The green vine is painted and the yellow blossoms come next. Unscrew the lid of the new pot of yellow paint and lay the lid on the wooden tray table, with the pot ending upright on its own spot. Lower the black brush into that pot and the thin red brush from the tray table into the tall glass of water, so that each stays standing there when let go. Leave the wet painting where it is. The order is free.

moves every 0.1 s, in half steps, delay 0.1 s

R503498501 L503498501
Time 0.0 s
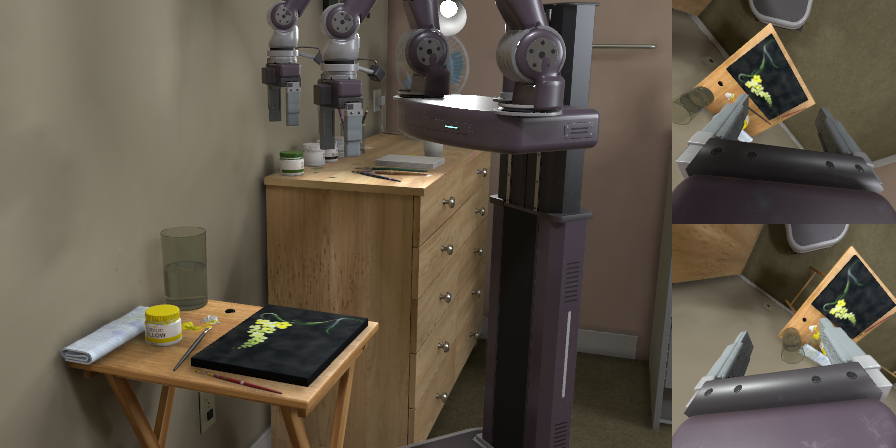C514 R468547688499600500545500411094e515440697 L501552605500600500545500411094e547444613

R502500499 L503500501
R502506499e500510500 L502508499e500510500
R502516499e500520500 L502518499e500520500
R503526501e500528500 L502524499e500528500
R503532501e500534500 L503532501e500534500
R503540501e497540499 L503540501e498540501
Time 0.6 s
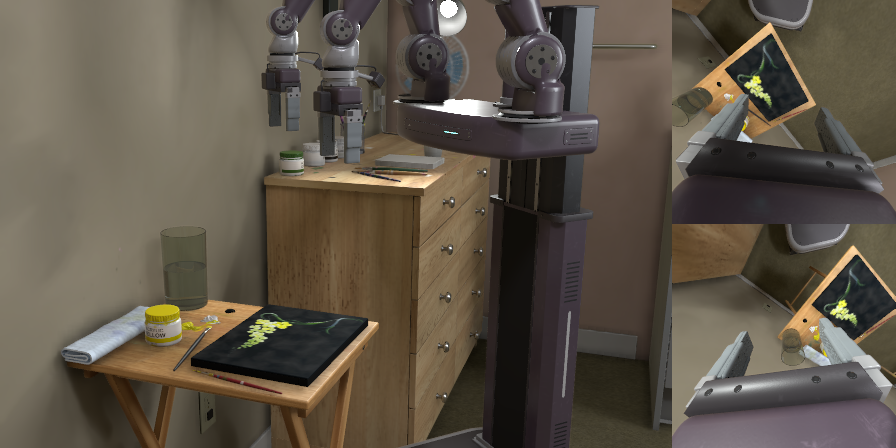C514 R468552688499600500545500411094e515445697 L501557605500600500545500411094e547449613

R502548499e495546498 L503548501e495546498
R502550499e495546498 L502550499e495546498
R503544501e497544499 L502544499e497544499
R504538500e500540500 L502538499e500540500
R504536500e500540500 L503538501e500540500
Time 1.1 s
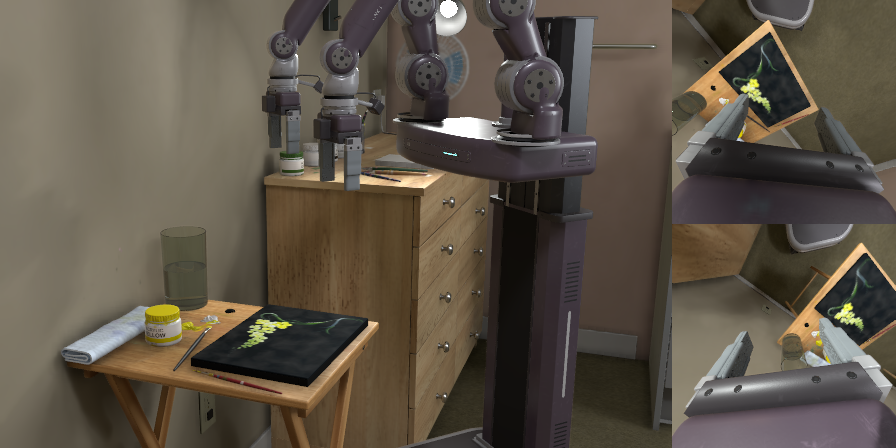C514 R467565688499600500545500411094e514457697 L501570605500600500545500411094e546461612

R502538499e500542500 L503540501e500542500
R502540499e500544500 L503540501e500542500
R502540499e500542500 L502540499e502542499
R503540501e500542500 L502540499e500542500
R503538501e500542500 L503538501e500540500
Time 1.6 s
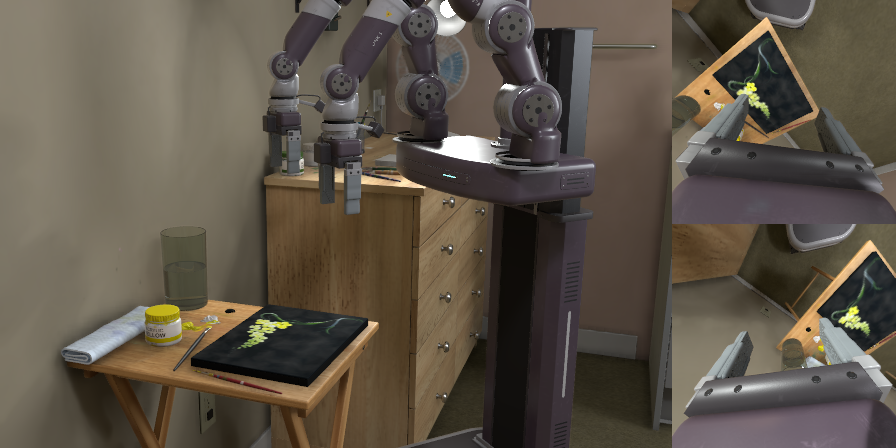C514 R468576688499600500545500411094e514469697 L501581605500600500545500411094e546473612

R502540499e498542501 L503540501e500542500
R502542499e497544499 L502544499e500544500
R503540501e500542500 L502540499e500542500
R503540501e500540500 L503540501e500540500
R503538501e500540500 L503538501e500540500
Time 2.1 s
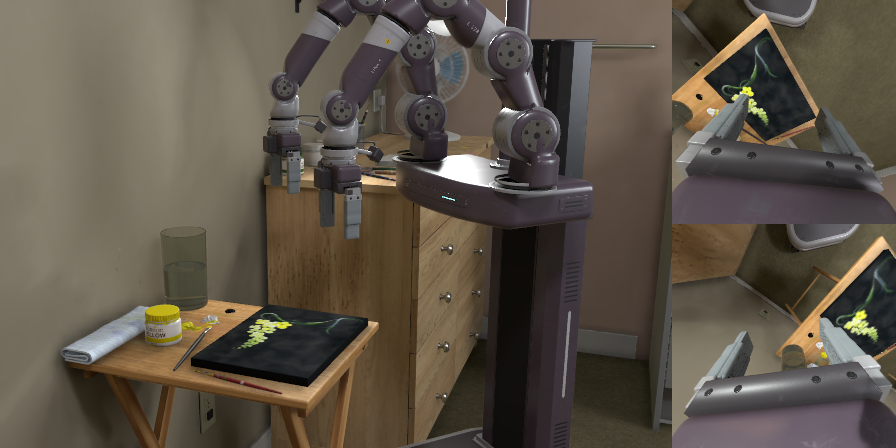C514 R468588688499600500545500411094e514480697 L501592605500600500545500411094e546484612

R502538499e500542500 L502538499e500540500
R502538499e500542500 L502538499e500540500
R502538499e500540500 L503538501e500540500
R503536501e500540500 L503538501e500540500
R503538501e500540500 L502538499e500540500
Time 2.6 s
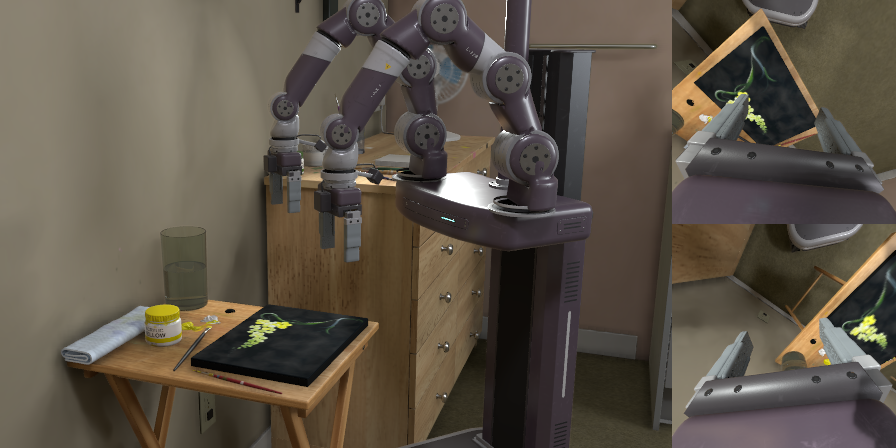C514 R468599688499600500545500411094e514491697 L501604605500600500545500411094e546495612

R502538499e500540500 L502538499e500540500
R502540499e500542500 L502540499e500542500
R502540499e500542500 L503540501e500542500
R503538501e500540500 L503538501e502540499
R503530501e503536501 L502532499e504538500
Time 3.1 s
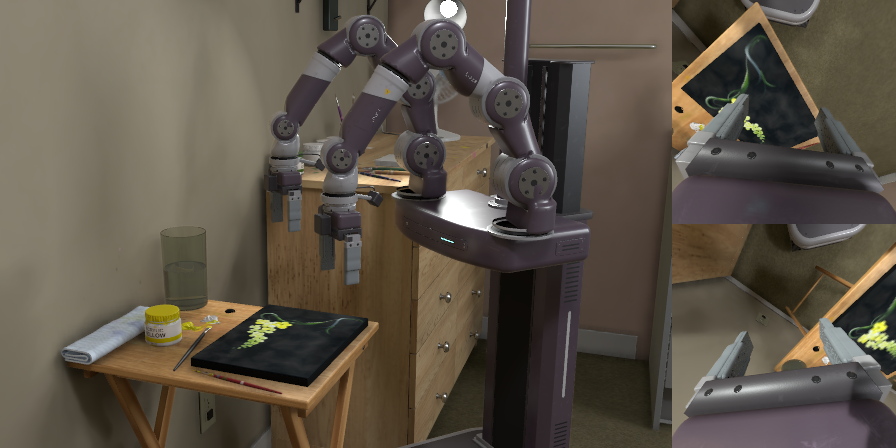C514 R468610688499600500545500411094e514502697 L501615605500600500545500411094e546506612

R503522501e507532501 L502522499e507532501
R502514499e504522500 L502512499e504520500
hold
R500500500 L501502502
hold
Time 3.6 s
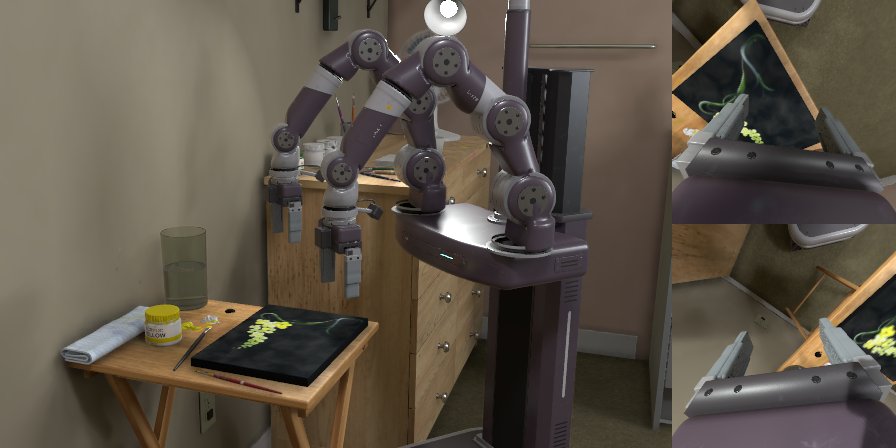C514 R468614688499600500545500411094e515507697 L501619605500600500545500411094e547511613

L502500499
hold
R502498499500502500491 L502500499500500500494
R501498497500506500500 L496502500504494500500
R497500495500514500500 L487502502509488500500
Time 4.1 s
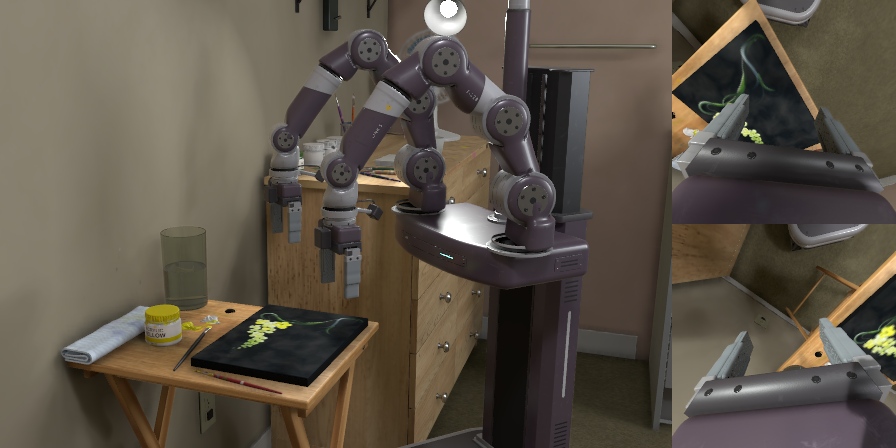C514 R468614688499600500544500410085e515507697 L501619605500600500545500411088e546511612

R495500489500524500500 L477504503514482502500
R493500486500532500500 L468508503519474502500
R492500484500536500500 L462508501521470501500
R492500484501536502500 L462508501522470500500
R492500484501538502500 L463508503522470500500
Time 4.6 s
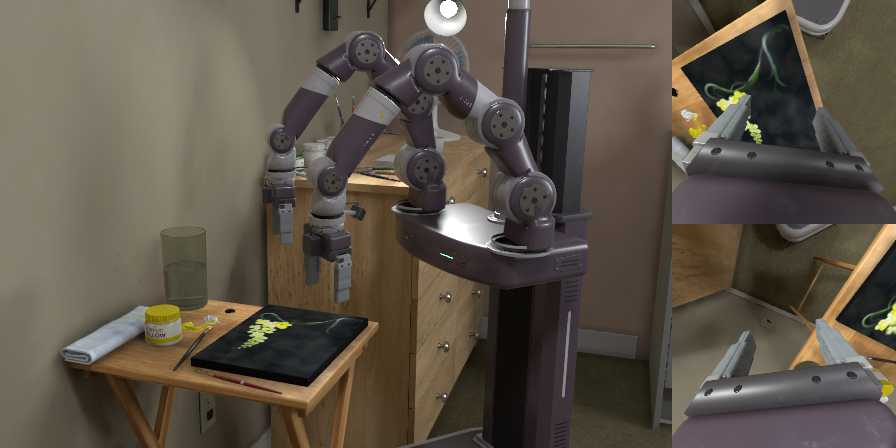C514 R465615685499600500518500402085e513508695 L492621605498599516563513424088e540517607

R492498484500538500500 L461508502523470502500
R490498485498538501500 L461508502521468503500
R490500485498536501500 L461506502521468503500
R492500484500536500500 L461506502523470502500
R492500484500538500500 L462506501522470500500
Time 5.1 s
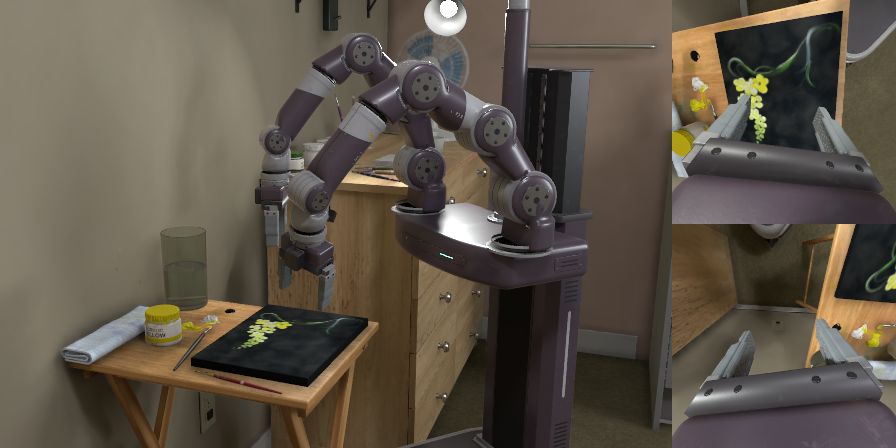C514 R462615680499600500483500401085e511509693 L481623606491593535582527450088e534524601

R492500484500538500500 L461506502521470501500
R492498484500538500500 L460506500521470503500
R492498484500536500500 L460506500523468502500
R490500485498536501500 L460506500522468500500
R490500485499538503500 L460506500521470501500
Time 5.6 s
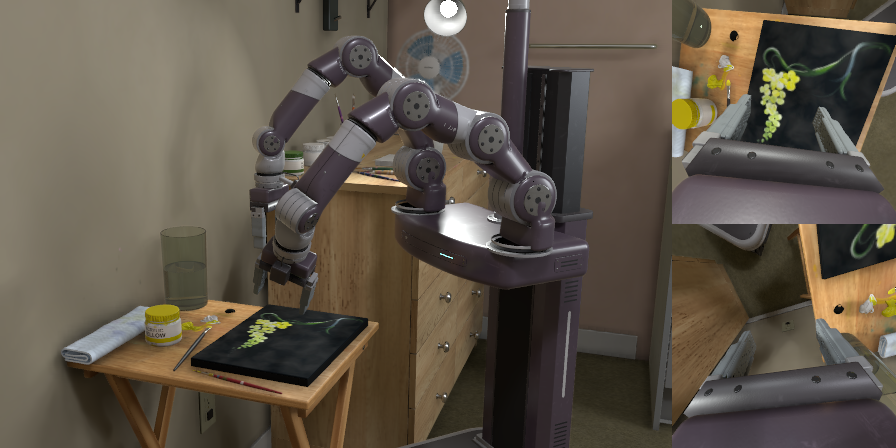C514 R459615676500600500449500414085e508511691 L470625606479584549592534482088e530532596

R492500484501538502500 L460506500521470503500
R492498484500536500500 L460506500523468502500
R490498485500536500500 L459506498523468502500
R491500487500538500500 L459506498521470501500
R492500484500538500500 L461506497521470501500
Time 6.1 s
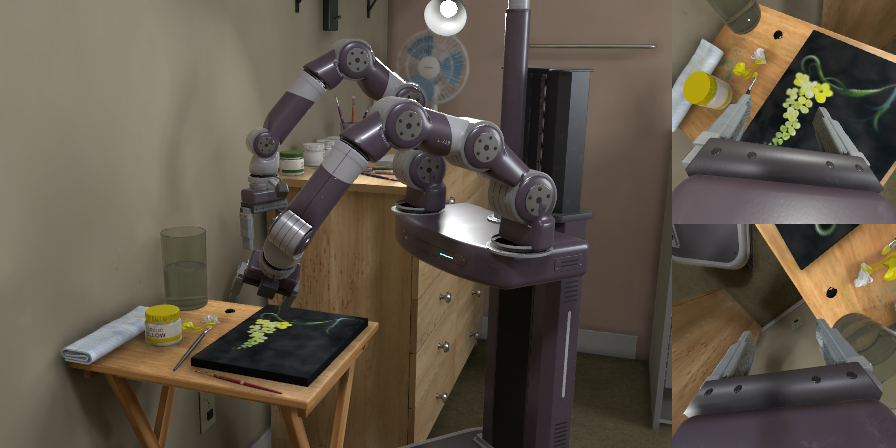C514 R456615672499600501422500437085e506513689 L458627606463573557593534516088e526540592

R492500484498538501500 L459504498523468502500
R492498484498536501500 L459504498523468502500
R492498484500536500500 L461506497521468501500
R490500485500538500500 L461506497521470501500
R490500485501538502500 L460506495522470500500
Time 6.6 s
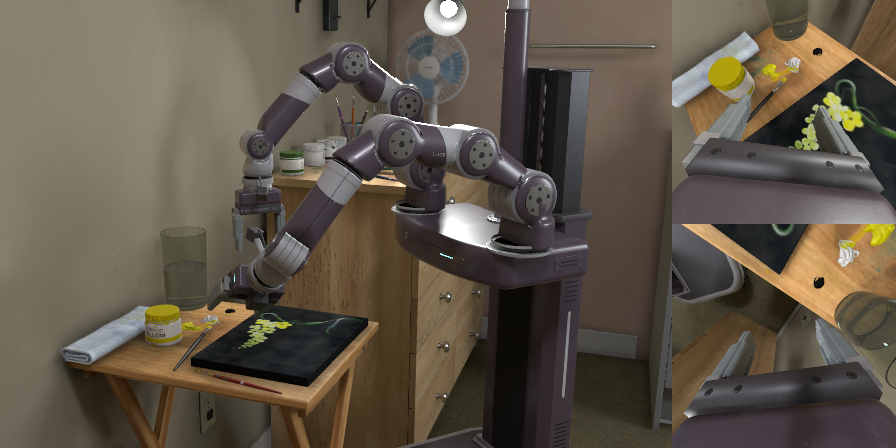C514 R454615667500600500405500468085e504515686 L446629605446561558583528548088e523547591

R490498485501536502500 L458506496522468500500
R492498484500536500500 L460504495521468501500
R493500486500538500500 L460504495521468503500
R490500485498538501500 L460506495523468502500
R492500484498536501500 L460506495521468501500
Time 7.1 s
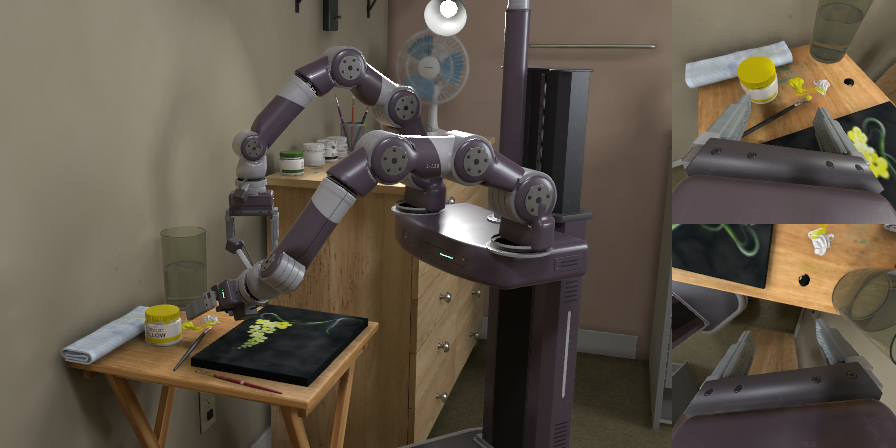C514 R451616663499600500400499504085e502517684 L435631604430549552565514574088e520555592

R492502484500536500500 L462508496520470499500
R491506487500536500500 L466504495518472500500
R492510488501532502500 L476504496514480502500
R495512489501524502500 L486502498510488502500
R499508494500512500500 L496500500504494500500
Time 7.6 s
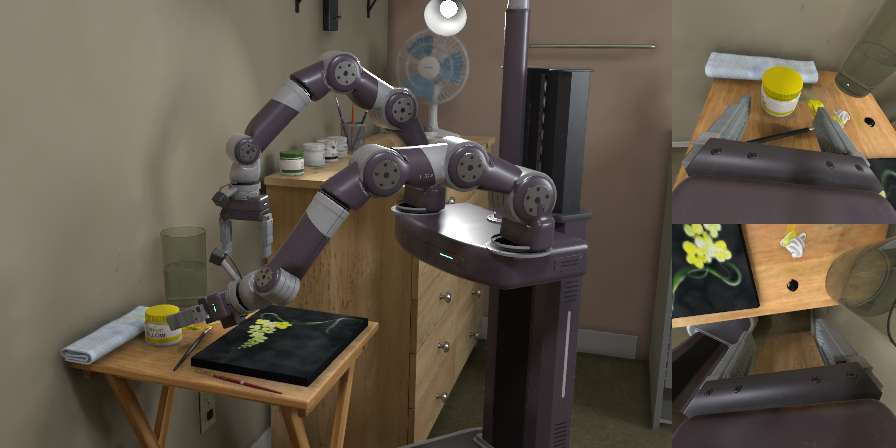C514 R448618659499600501406499535085e499520681 L425633603419541542546501589088e518560594

R501502497498504501500
hold
R503498501500500500500
hold
hold
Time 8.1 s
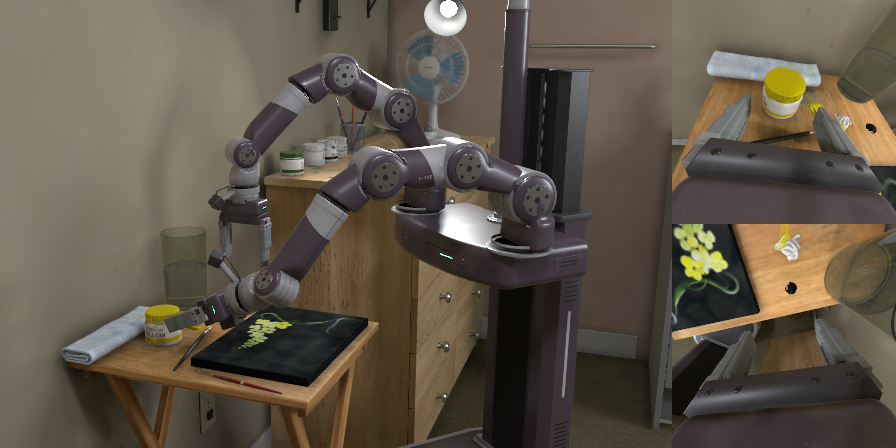C514 R448619659500600500408500539085e499520681 L425633602418541541545500589088e518560595

hold
hold
R503496501 L503496501
hold
L503496501
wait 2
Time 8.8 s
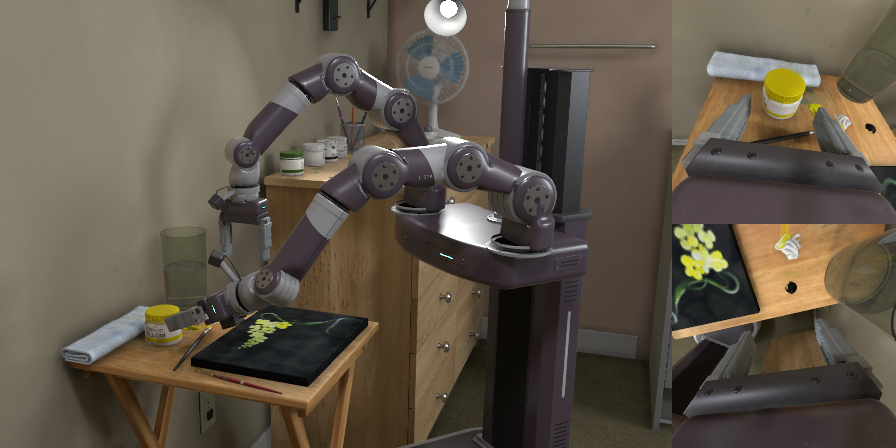C514 R448618659500600500408500539085e499520681 L425632603418541541545500589088e518560595

R504498500500516500500 L489504505
R504496500500532500500 L477510512499500503500
R503498501500530500500 L464518518
R502498499500522500500 L457524521
L459526521
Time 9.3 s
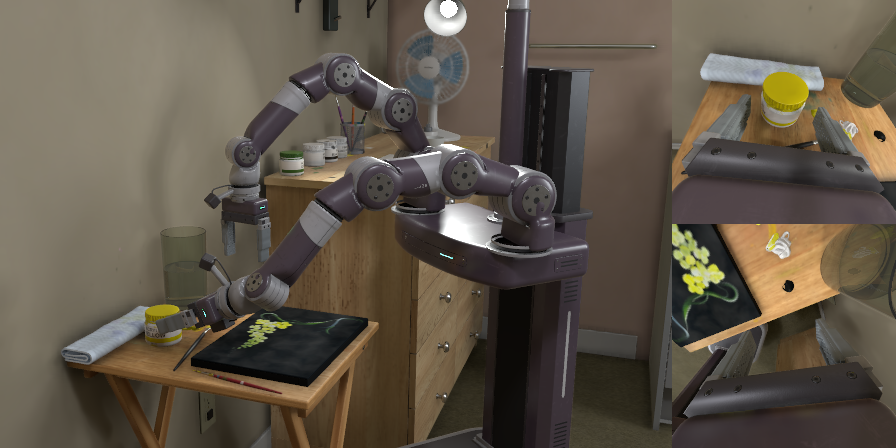C514 R448618659500600500418500557085e499520681 L417636606418540541545500589088e515568597

L464522518
R503498501 L474516515
L483510511
L492504506
L496500502
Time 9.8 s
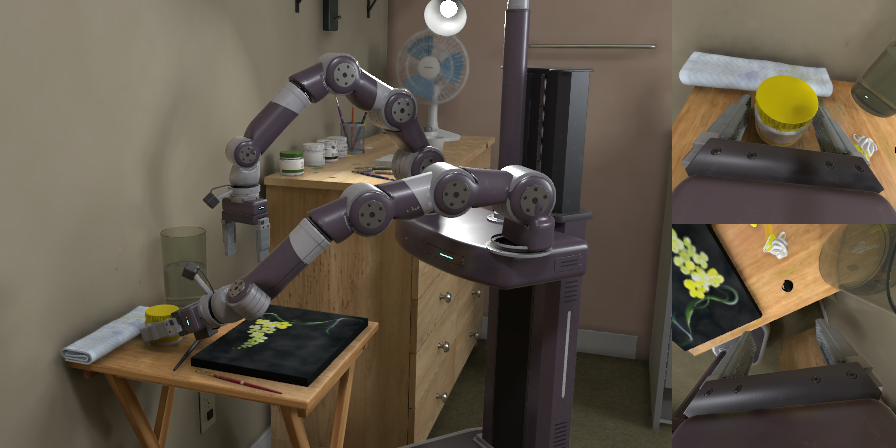C514 R448618659500600500418500558085e499520681 L410641609418540541545500589088e513579600

hold
hold
L503496501500498500460
L503496501500498500460
L503498501500500500460
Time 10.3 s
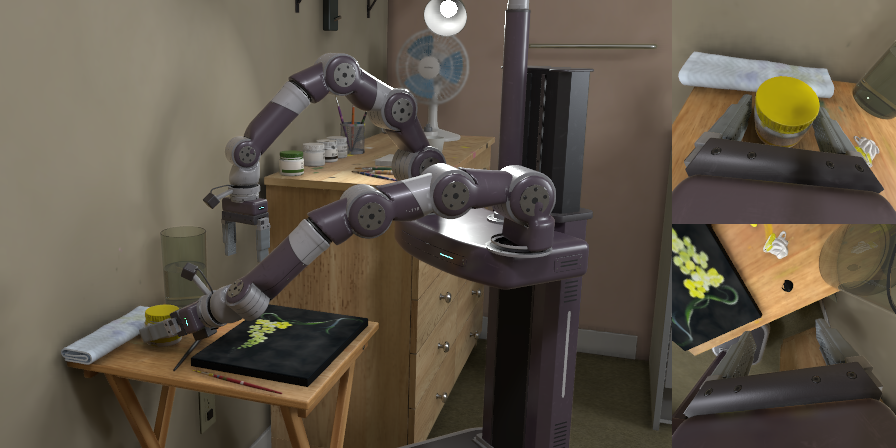C514 R448618659500600500418500558085e499520681 L410641610418540540544500590069e513579600

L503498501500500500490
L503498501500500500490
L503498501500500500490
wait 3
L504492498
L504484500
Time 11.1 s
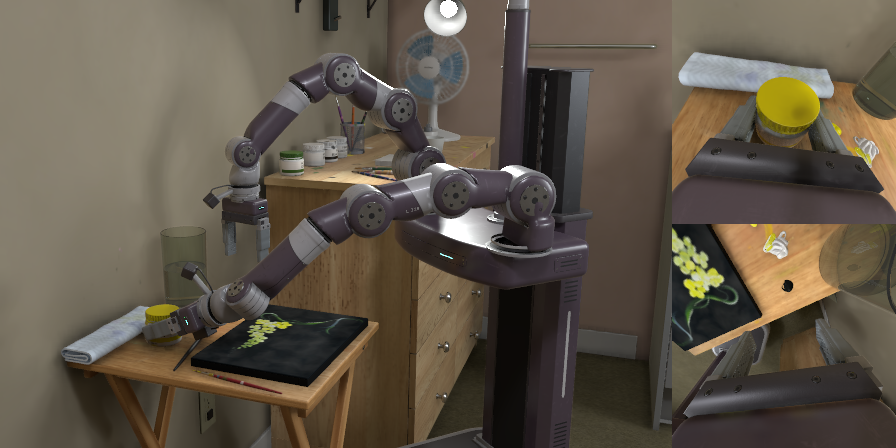C514 R448618659500600500418500558085e499520681 L410641609418541540544500590069e513578600

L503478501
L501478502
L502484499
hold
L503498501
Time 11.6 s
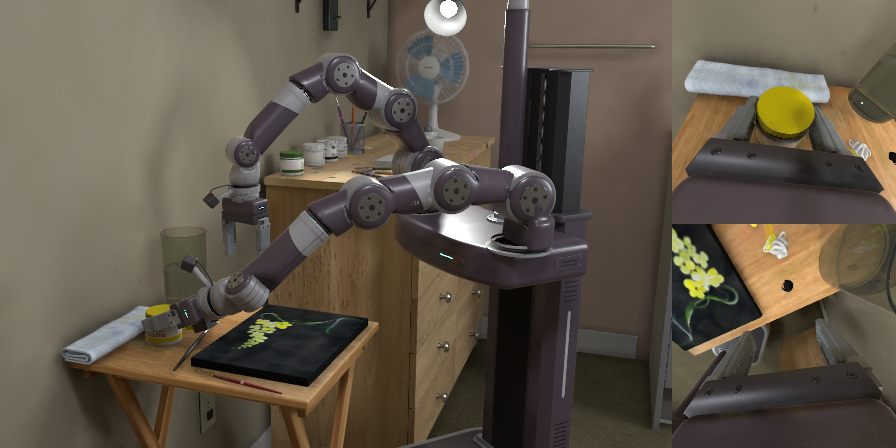C514 R448618659500600500418500558085e499520681 L410637609418540540544500590070e513575600

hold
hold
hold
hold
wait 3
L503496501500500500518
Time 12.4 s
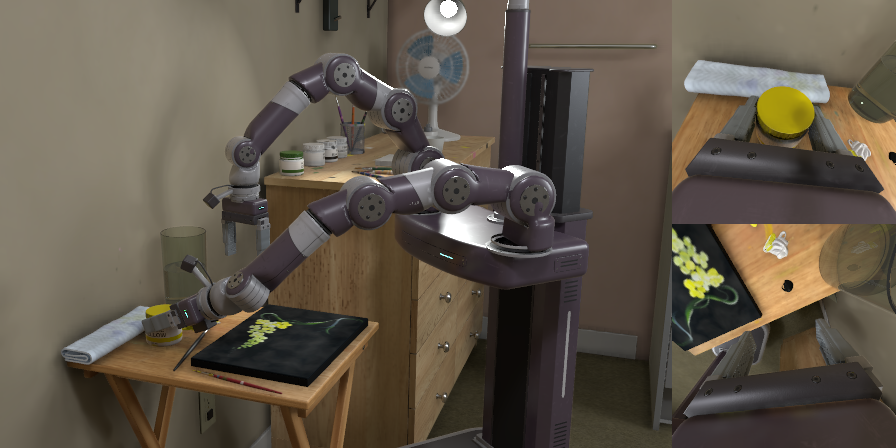C514 R448618659500600500418500558085e499520681 L410637610418540540544500590069e513575600

L503494501
hold
hold
L504504498
L504510498
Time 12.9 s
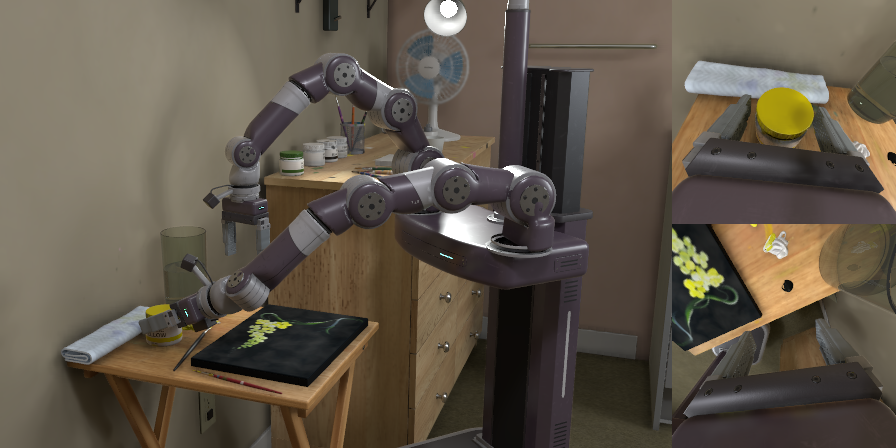C514 R448618659500600500418500558085e499520681 L410637610418541540544500590087e513575600

L504516500
L504518500
L504512500
L504502498
hold
